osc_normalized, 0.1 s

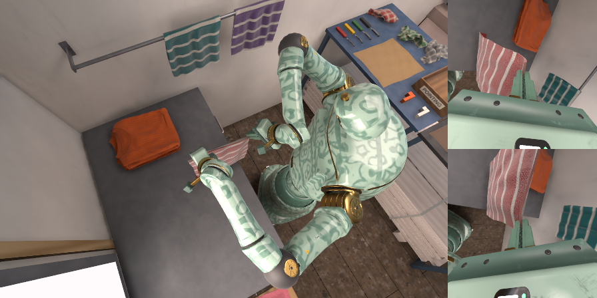R 385 20 1222, 59 -24 -77, 71 -30 64, 3. L 565 148 1231, 45 -45 -77, 54 -55 64, 3. Base. Camera 430 398 1996, 5 -36 -93, -99 -17 1

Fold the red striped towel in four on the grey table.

[-0.027, 0.043, -0.045, 0.020, 0.059, -0.031, 0.98, -0.029, 0.043, -0.048, 0.038, 0.042, -0.012, 0.99, 0.000, 0.000, 0.000]
